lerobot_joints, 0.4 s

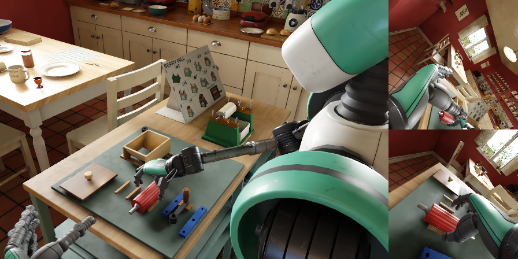R joints 32 33 -58 106 -1 -69 65, 502 -79 66, 20 0 -98, 98 -1 20, 70, tips 15 4 125, 24 89 125, 6 89 125, -10 40 66, -22 39 60. L joints -2 0 42 125 86 -77 39, 410 279 322, 31 -95 8, -95 -30 12, 96, tips 15 12 123, 21 -106 124, 4 -106 125, -13 -107 122, -28 -104 102. Torso joints 316. Base. Camera 38 479 738, 42 -74 -52, -85 -52 5
{"right_j1.pos": 32.2, "right_j2.pos": 32.8, "right_j3.pos": -58.4, "right_j4.pos": 106.1, "right_j5.pos": -1.4, "right_j6.pos": -68.8, "right_j7.pos": 64.7, "right_grip.pos": 73, "right_thumb_x.pos": 14.9, "right_thumb_y.pos": 4.0, "right_thumb_z.pos": 124.7, "right_index_x.pos": 23.9, "right_index_y.pos": 89.3, "right_index_z.pos": 125.2, "right_middle_x.pos": 6.1, "right_middle_y.pos": 89.4, "right_middle_z.pos": 125.2, "right_ring_x.pos": -9.9, "right_ring_y.pos": 40.1, "right_ring_z.pos": 66.2, "right_little_x.pos": -21.7, "right_little_y.pos": 38.7, "right_little_z.pos": 59.6, "left_j1.pos": -2.4, "left_j2.pos": -0.2, "left_j3.pos": 41.6, "left_j4.pos": 124.8, "left_j5.pos": 85.7, "left_j6.pos": -76.8, "left_j7.pos": 39.3, "left_grip.pos": 100, "left_thumb_x.pos": 15.0, "left_thumb_y.pos": 12.0, "left_thumb_z.pos": 123.1, "left_index_x.pos": 21.1, "left_index_y.pos": -105.6, "left_index_z.pos": 124.2, "left_middle_x.pos": 4.0, "left_middle_y.pos": -106.2, "left_middle_z.pos": 125.3, "left_ring_x.pos": -12.6, "left_ring_y.pos": -106.9, "left_ring_z.pos": 121.5, "left_little_x.pos": -28.1, "left_little_y.pos": -104.4, "left_little_z.pos": 102.2, "t1.pos": 316.1, "forward.pos": 0.0, "left.pos": 0.0, "turn_left.pos": 0.0}

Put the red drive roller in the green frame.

{"right_j1.pos": 31.0, "right_j2.pos": 31.5, "right_j3.pos": -59.0, "right_j4.pos": 101.9, "right_j5.pos": -3.7, "right_j6.pos": -65.2, "right_j7.pos": 65.8, "right_grip.pos": 73, "right_thumb_x.pos": 15.0, "right_thumb_y.pos": 4.0, "right_thumb_z.pos": 124.8, "right_index_x.pos": 23.9, "right_index_y.pos": 89.4, "right_index_z.pos": 125.2, "right_middle_x.pos": 6.1, "right_middle_y.pos": 89.6, "right_middle_z.pos": 125.2, "right_ring_x.pos": -9.9, "right_ring_y.pos": 40.0, "right_ring_z.pos": 66.2, "right_little_x.pos": -21.5, "right_little_y.pos": 38.8, "right_little_z.pos": 59.6, "left_j1.pos": -2.4, "left_j2.pos": -0.2, "left_j3.pos": 41.6, "left_j4.pos": 124.8, "left_j5.pos": 85.8, "left_j6.pos": -76.8, "left_j7.pos": 39.3, "left_grip.pos": 100, "left_thumb_x.pos": 15.0, "left_thumb_y.pos": 12.0, "left_thumb_z.pos": 123.1, "left_index_x.pos": 21.1, "left_index_y.pos": -105.6, "left_index_z.pos": 124.2, "left_middle_x.pos": 4.0, "left_middle_y.pos": -106.2, "left_middle_z.pos": 125.3, "left_ring_x.pos": -12.6, "left_ring_y.pos": -106.9, "left_ring_z.pos": 121.5, "left_little_x.pos": -28.1, "left_little_y.pos": -104.4, "left_little_z.pos": 102.2, "t1.pos": 316.1, "forward.pos": 0.1, "left.pos": -0.2, "turn_left.pos": 0.0}
